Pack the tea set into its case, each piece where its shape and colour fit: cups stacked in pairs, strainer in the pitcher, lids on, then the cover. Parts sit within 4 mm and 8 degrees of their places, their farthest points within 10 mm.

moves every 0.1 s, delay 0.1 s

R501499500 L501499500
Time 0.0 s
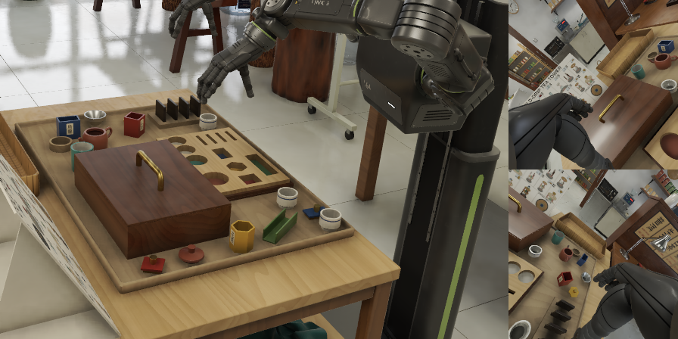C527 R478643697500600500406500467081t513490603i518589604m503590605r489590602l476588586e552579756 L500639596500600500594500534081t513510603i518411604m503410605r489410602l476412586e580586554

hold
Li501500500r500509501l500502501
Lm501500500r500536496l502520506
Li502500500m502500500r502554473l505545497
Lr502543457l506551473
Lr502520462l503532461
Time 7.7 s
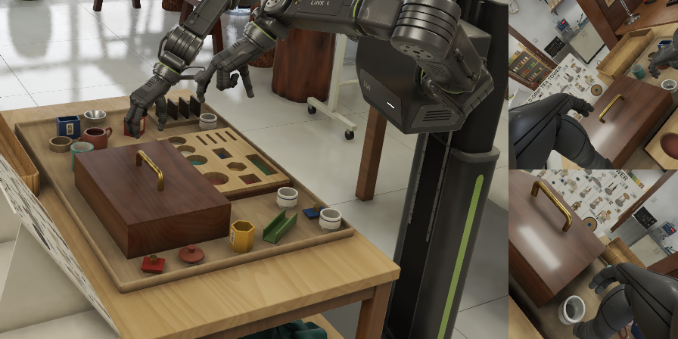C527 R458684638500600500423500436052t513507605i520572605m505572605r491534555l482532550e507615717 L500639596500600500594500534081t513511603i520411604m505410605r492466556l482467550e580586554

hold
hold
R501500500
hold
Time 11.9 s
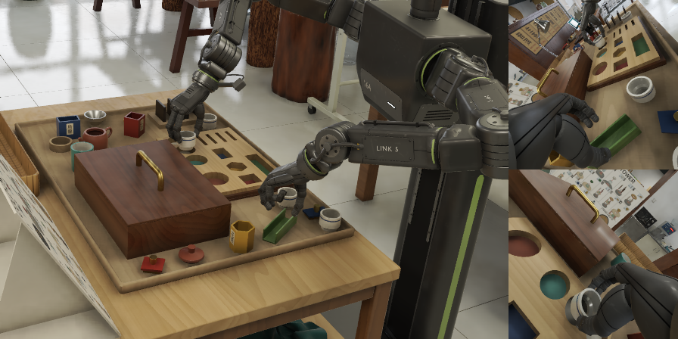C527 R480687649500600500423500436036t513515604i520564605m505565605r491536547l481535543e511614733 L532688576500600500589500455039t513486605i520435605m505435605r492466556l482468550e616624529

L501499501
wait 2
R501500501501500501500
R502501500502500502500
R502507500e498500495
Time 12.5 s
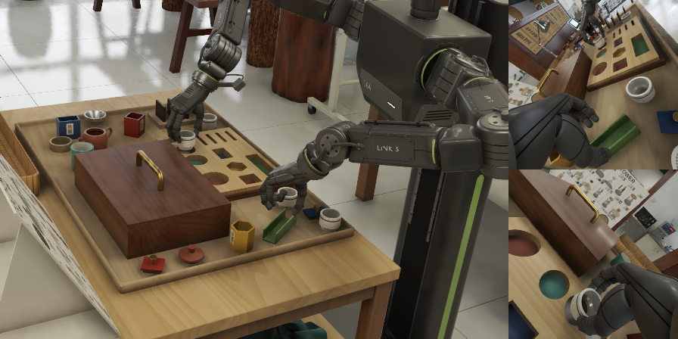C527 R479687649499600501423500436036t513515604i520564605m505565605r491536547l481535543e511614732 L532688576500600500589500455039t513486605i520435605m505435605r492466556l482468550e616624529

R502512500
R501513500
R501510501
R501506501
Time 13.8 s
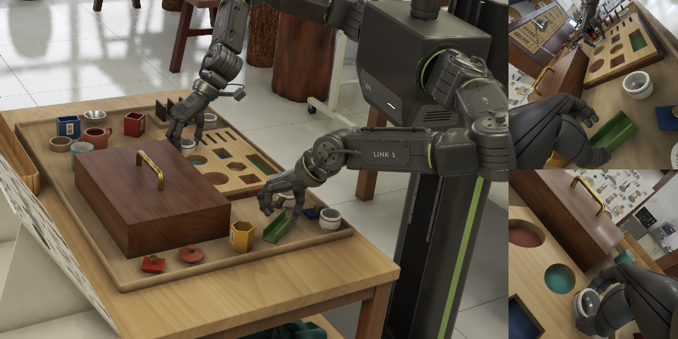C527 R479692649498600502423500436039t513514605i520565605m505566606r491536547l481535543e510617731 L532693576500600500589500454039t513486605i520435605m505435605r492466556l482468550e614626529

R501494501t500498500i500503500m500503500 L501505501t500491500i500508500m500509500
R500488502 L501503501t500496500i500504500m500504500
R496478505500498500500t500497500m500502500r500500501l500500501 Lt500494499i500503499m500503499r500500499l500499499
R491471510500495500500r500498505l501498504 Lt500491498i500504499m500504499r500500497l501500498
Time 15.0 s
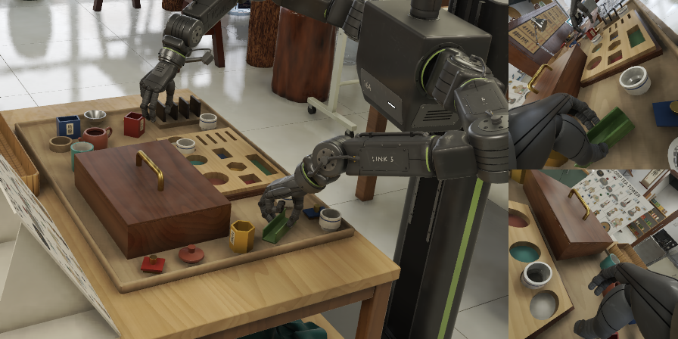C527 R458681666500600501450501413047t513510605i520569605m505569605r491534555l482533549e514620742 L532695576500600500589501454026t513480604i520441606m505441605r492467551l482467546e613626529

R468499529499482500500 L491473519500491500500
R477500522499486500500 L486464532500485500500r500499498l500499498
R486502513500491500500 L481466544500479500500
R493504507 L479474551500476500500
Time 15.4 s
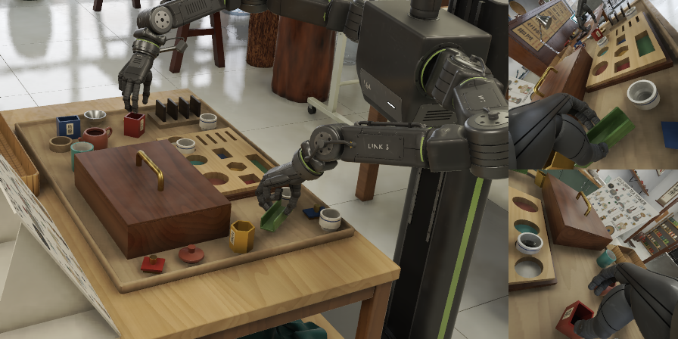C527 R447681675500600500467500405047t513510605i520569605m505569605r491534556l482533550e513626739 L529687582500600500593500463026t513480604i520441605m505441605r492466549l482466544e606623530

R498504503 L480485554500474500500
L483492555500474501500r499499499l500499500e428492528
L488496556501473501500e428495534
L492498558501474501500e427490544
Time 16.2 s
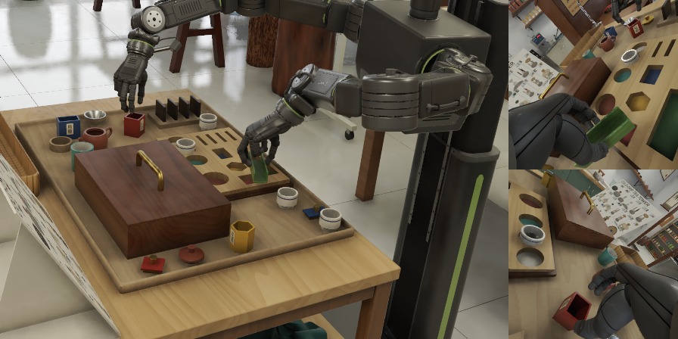C527 R446682676500600500470500405047t513510605i520569605m505569605r491534556l482533550e512626738 L520682617500600500598500519026t513480604i520441605m505441605r491465547l482465543e562613555

L512499553500475501500e460457588
L512501547500478500500e473461583
L510506533500485500500e484473565
L506512519500491500500e492482546
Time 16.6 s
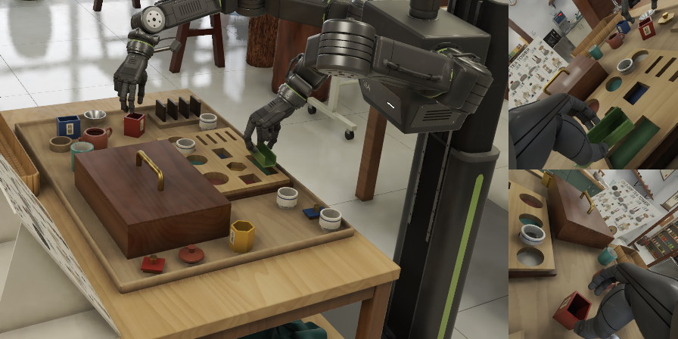C527 R446683676500600500470500405047t513510605i520569605m505569605r491534556l482533550e512626738 L522682634500600500590500544026t513480604i520441605m505441605r491465547l482465543e550600581

L503516507e495491528
L502516501e497496519
L502511500e498499510
L502506500e499500505
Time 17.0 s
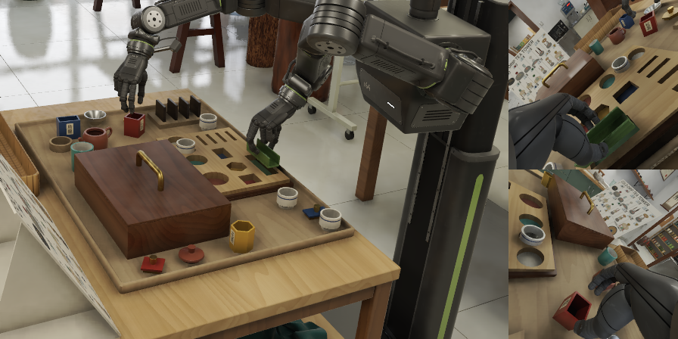C527 R446682676500600500470500405047t513510605i520569605m505569605r491534556l482533550e512626738 L523687637500600500587500549026t513480604i520441605m505441605r491465547l482465543e548598589

hold
hold
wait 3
R502499498 L501499499
hold
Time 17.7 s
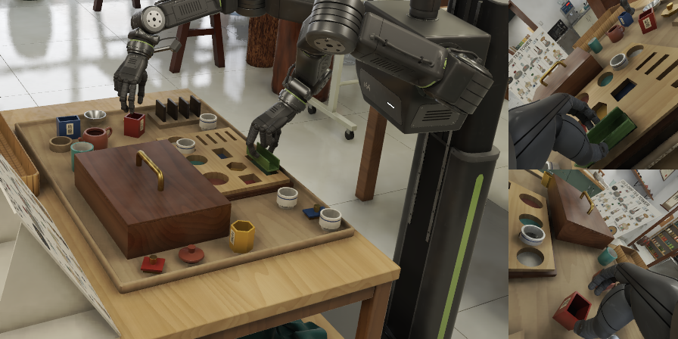C527 R446682676500600500470500405047t513510605i520569605m505569605r491534556l482533550e512626738 L523688637500600500587500549026t513480604i520441605m505441605r491465547l482465543e548598590

hold
hold
L501500499
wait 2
L501500499500499500500t502492499i499505499r500499500e500498502
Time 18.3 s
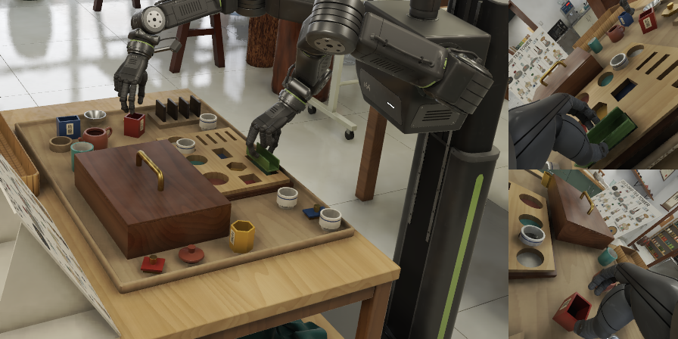C527 R446682676500600500470500405047t513510605i520569605m505569605r491534556l482533550e512626738 L523688637500600500587500549026t513480604i520441605m505441605r491465547l482465543e548598590

L500501498e501496504
L500502498e501495505
L500503499500499500500e499500503
Le499501502
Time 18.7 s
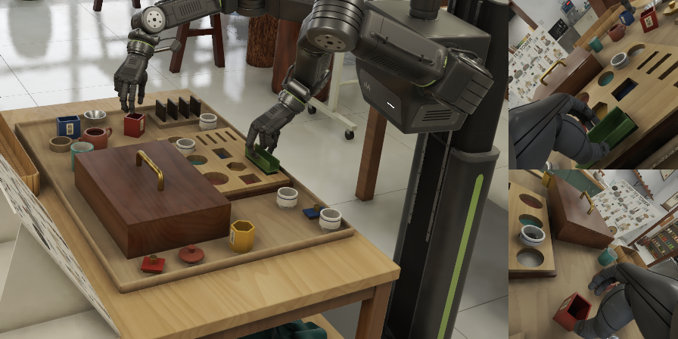C527 R446682676500600500470500405047t513510605i520569605m505569605r491534556l482533550e512626738 L523689637500600500587500550026t514480605i519441605m505441605r491464547l482465543e548597591

L501503500
L501503499
L501504499e497509495
Le497510495
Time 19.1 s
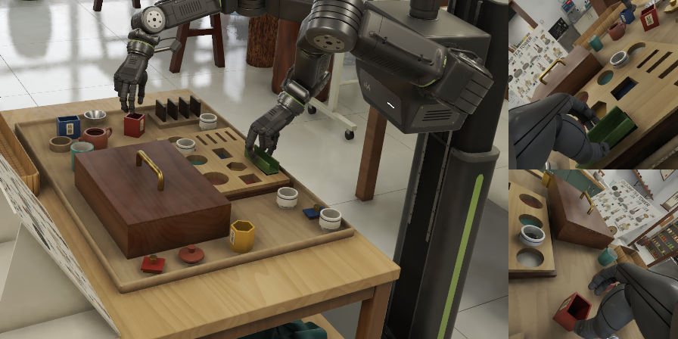C527 R446682676500600500470500405047t513510605i520569605m505569605r491534556l482533550e512626738 L523690637500600500587500550026t514480605i519441605m505441605r491464547l482465543e548598591

L501503499t499492498
hold
hold
hold
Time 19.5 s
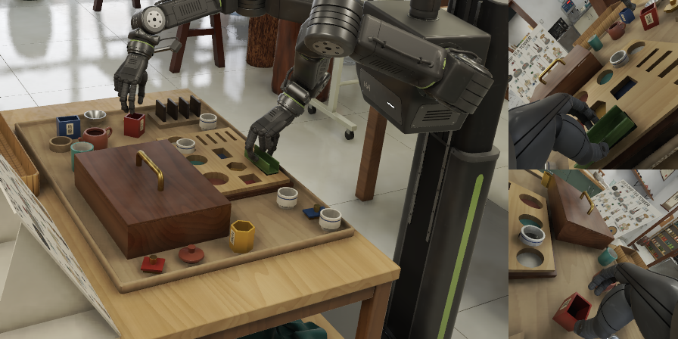C527 R446682676500600500470500405047t513510605i520569605m505569605r491534556l482533550e512626738 L523690637500600500587500550026t514480604i519441605m505441605r491464547l482465543e548600590

L502498499e501496502
L502495499e503491503
Le503491503
L501496500
hold
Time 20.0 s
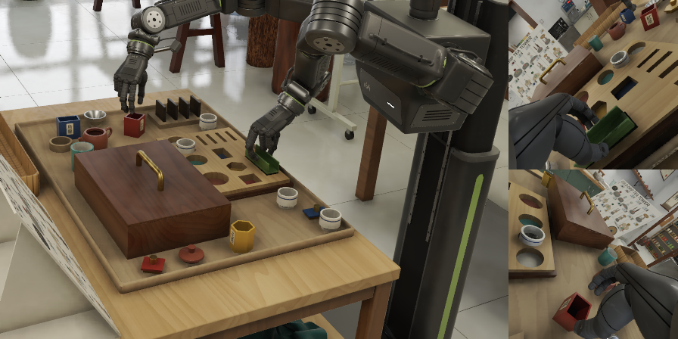C527 R446683676500600500470500405047t513510605i520569605m505569605r491534556l482533550e512626738 L523689637500600500587500550026t513480604i519441605m505441605r491464547l482465543e548597591

hold
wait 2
L502500500
L502502500501501500500
L501503500e497509495
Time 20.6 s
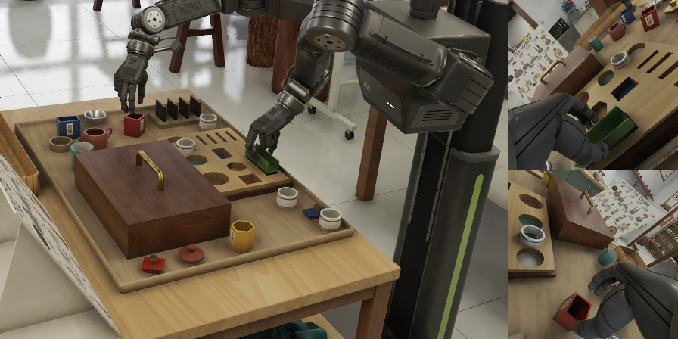C527 R446682676500600500470500405047t513510605i520569605m505569605r491534556l482533550e512626738 L523689637500600500587500550026t513480604i519441605m505441605r491464547l482465543e548597591

L501504500e497509495
L501504500e497509497
L501503499e498506499
hold
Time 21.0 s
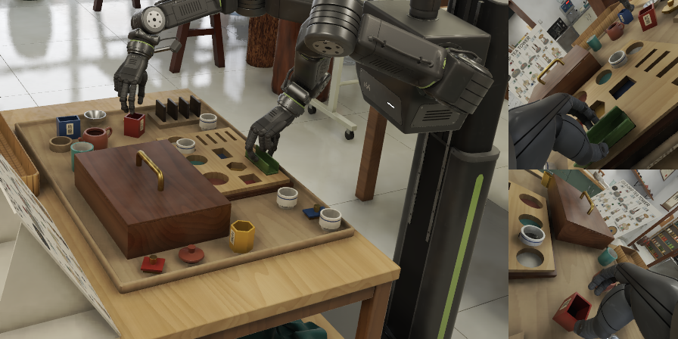C527 R446683676500600500470500405047t513510605i520569605m505569605r491534556l482533550e512626738 L523691637500600500587500549026t513480604i519441605m505441605r491464547l482465543e547600590

hold
hold
R502507499 L501504499t501490498m499505498
R502514499 L501507500t501484496i500508498m499508497
R502521499 L501509500t501483496i500509498
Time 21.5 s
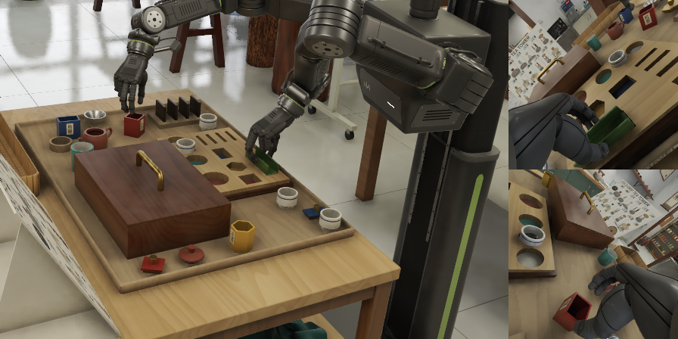C527 R446683676500600500470500405047t513510605i520569605m505569605r491534556l482533550e512627738 L523692637500600500587500549026t513480604i519441605m505441605r491464547l482465543e547601590

R502522500e498508496 L501508500t501487497i500506498m500506498e496512498
R502517500 Lt500496499i499502499m500502499e497511497
R502512500t500503500i500497500m500497500 L502501499t500501500i499499500m500499500
Rt500508500i500492500m500491500 Lt500502500i499498500m500499500
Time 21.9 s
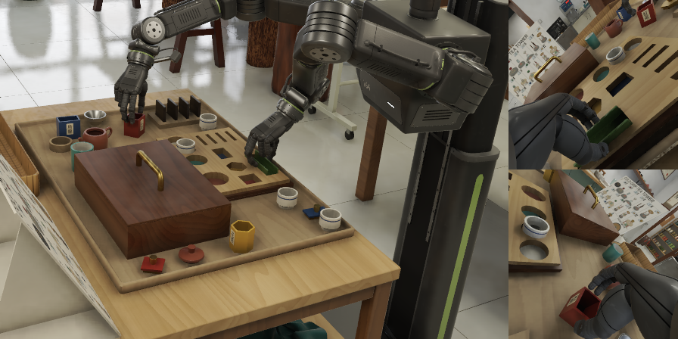C527 R446690676500600500470500405046t513510605i520569605m505569605r491534556l482533550e512629737 L523694637500600500587500549026t513480604i520441605m505441605r491464547l482465543e546603589

R501504499t500502500i500499500m500499500 L502499499t500503500i500498500m500498500
Rt500508499i499496500m500497499r500500499l500500499 L501494499t500503500i500497500m500498500
Rt501514497i499493499m500494498r500500497l500500498 L500487498t499500500i501502500m501502500r500502508l501503507e506484503
Rt501519496i499490499m500490498 L498474494t500495500i500501500m500502500e513470499
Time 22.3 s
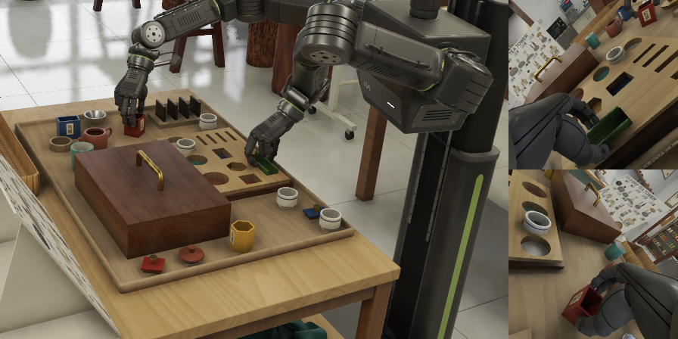C527 R446692676500600500470500405036t513516604i520564605m505564605r492534555l482533549e512630737 L523693637500600501587499549032t513483604i519438605m505439605r491464548l482465543e547602589

Ri499491498m500491498l501500498 L495464487499501501500t501488498i500505499m500505499r500501505l500501504e519464489
Rt501517496i499490498m500491498r500500498l501500498 L489460475500503500500t500498500i500503500m500502500r500500502l500500502e524467473
R502498499r500500498 L483465463500504500500t500496499m500503500
R505493496500501501500r500500498l500500498 L476475452500505500500t499504501i500499501m500500501
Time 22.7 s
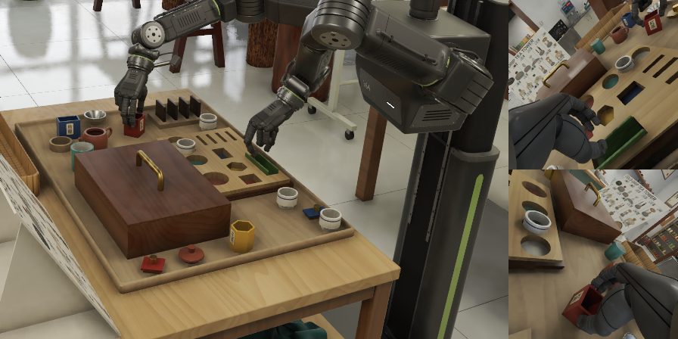C527 R446692676500600500470500405033t513517604i520563605m506563605r492534552l483533547e512630737 L521683632500600500588500548021t513476604i520443605m505443605r491466555l482467549e554591583

R510486491500502501500r500500498l500500498 L473486445500506500500i500500501
R520473484500505501500 L471494442500507500500
R530464476500509500500r500500498l500501498 L471497440500507501500m500499500e525517445
R540463467500512500500 L471499439500507501500e525526445
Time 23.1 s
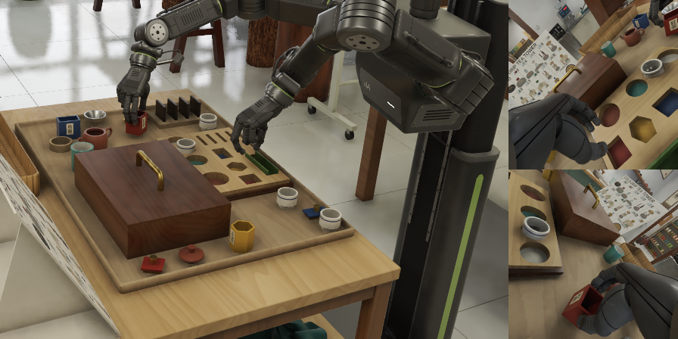C527 R450687673499600500467500406033t513517604i520563605m506563605r492534550l482533545e513625740 L512678615501600501591499542023t512479604i520442606m505443605r491466555l482467550e562591567

R548469460500514500500 L471499438499507501500e526534446
R552480456500515500500r500501499l500501499e504465496 L470500438499507501500e525537452
R554489455499516499500 L470500438499507500500e524534460
R554496455499516499500e496480485 L470500439500507500500
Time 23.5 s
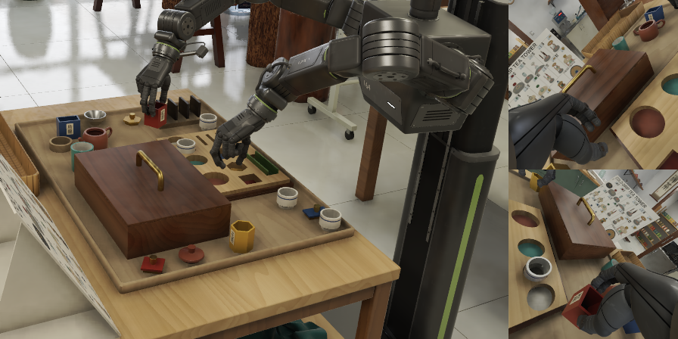C527 R464678661499600501453500412033t513517604i520563605m506563605r492534548l482534543e515614741 L503678596500600500594500534024t512479604i520443606m505442605r491466555l482467550e571602550

R554498455499517499500e492488480 L470500439500507501500e519524476
R554499455499517499500t502518496r500501499e489494474 L470499440500507501500e515523481
R553499455499517500500e487494467 L470499440500507501500
R553499455499517500500e485496460 L470500439499506501500
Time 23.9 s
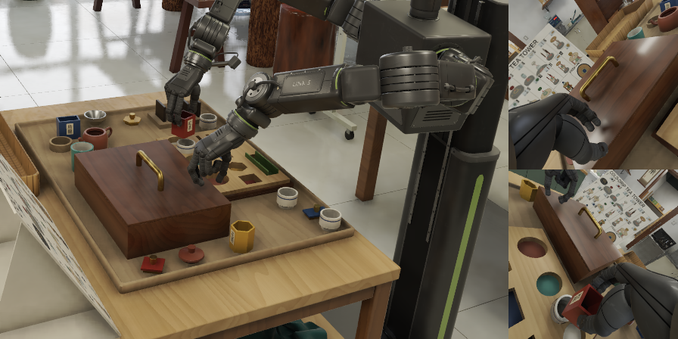C527 R482678647500600501437500422033t513517604i520563605m506563605r492535548l482535543e513610734 L493678576501600501596499527024t512479604i520443606m505442605r491466555l482467550e577609543

R553499455499516500500e485495453 L470499439499506501500
R553499455499516499500e486495445 L470499440499507501500
R553499455499516499500e489493438 L469499441500507501500
R551499457499516499500e494490434 L471503444500507501500
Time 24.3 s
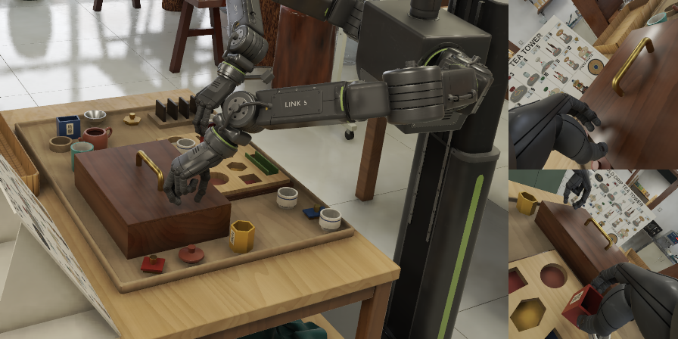C527 R499677633500600501425500434033t513517604i520563605m506563605r492535547l482535543e509608717 L484678556501600500598499520024t512479604i520443606m505442605r491466555l482467550e577613542

R548499460499515500500e498490434 L473508449500506501500
R540499468499512500500e504487441 L478517460500505501500
R531501476500509500500e507485451 L484525471
R519507486500506500500e508486465 L490526485499502501500
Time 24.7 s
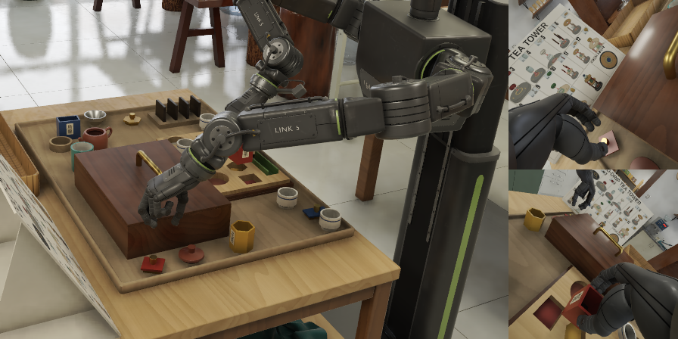C527 R514677621500600500415500447033t513517604i520563605m506563605r492535547l482535543e509604698 L476681539501600501599499513024t512479604i520443606m505442605r491466555l482467550e571622545

R510513494e505495477 L495521494
R504516499e501503487 L498512500
R501516501
R501511501
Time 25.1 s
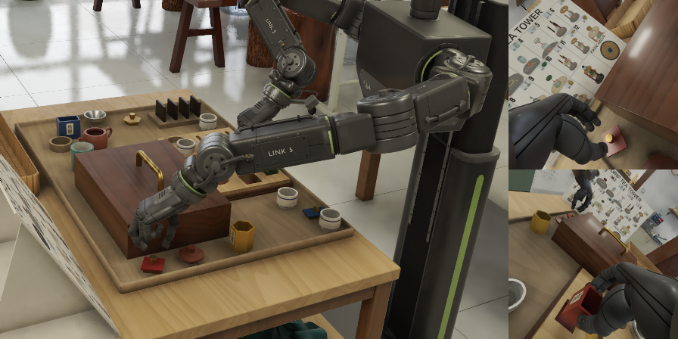C527 R517681618500600500413500451033t513517604i520563605m506563605r492535547l482535543e511603692 L474688536500600500599500512024t512479604i520443606m505442605r491466555l482467550e569626546

R501506501
hold
hold
hold
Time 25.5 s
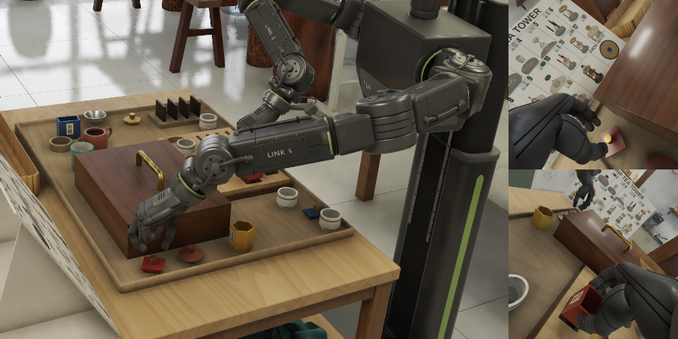C527 R517684618500600500413500451033t513517604i520563605m506563605r492535547l482535543e510604691 L474688536500600500599500512024t512479604i520443606m505442605r491466555l482467550e569626546

hold
hold
R500499502 L501499503
R500499503
L501498503
R500500502
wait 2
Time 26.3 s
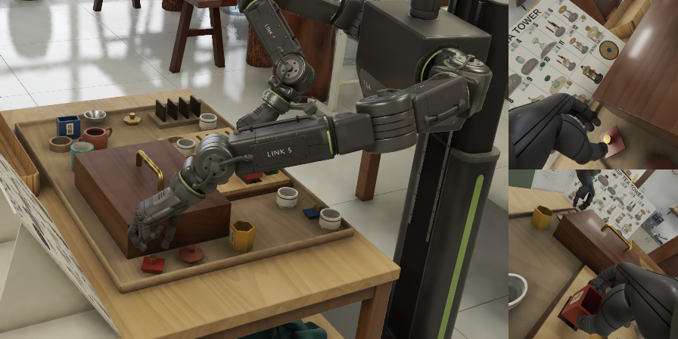C527 R517684618500600500413500450033t513517604i520563605m506563605r492535547l482535543e510604692 L474688536500600500599500512024t512479604i520443606m505442605r491466555l482467550e569625546

hold
R501502502
R501504502500499500500t501518496i500492499m499491498r499501500
R501506502
R501506502
